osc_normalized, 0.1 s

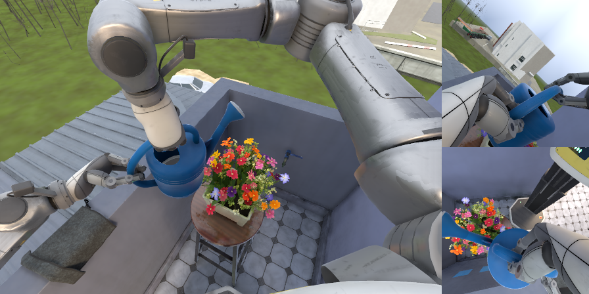R 488 -13 1278, 69 -5 -72, -72 -9 -69, 0, tips 18 47 132, 25 57 135, 6 49 132, -11 54 130. L 454 93 1194, -27 -94 -19, -96 27 2, 0, tips 17 -39 132, 26 -56 136, 7 -48 132, -11 -53 132. Head -17 48. Camera 132 -20 1597, 64 -19 -75, -29 -96 0

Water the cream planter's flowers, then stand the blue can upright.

[-0.002, -0.002, 0.008, -0.011, 0.005, -0.001, 1.00, 0.000, 0.000, 0.000, 0.000, 0.000, 0.000, 0.000, 0.000, 0.000, 0.000, 0.000, 0.000, 0.004, -0.003, 0.004, -0.019, 0.003, -0.008, 0.92, -0.006, 0.025, 0.000, 0.007, -0.040, 0.007, 0.001, -0.029, -0.003, 0.000, -0.027, 0.001, 0.000, 0.000]
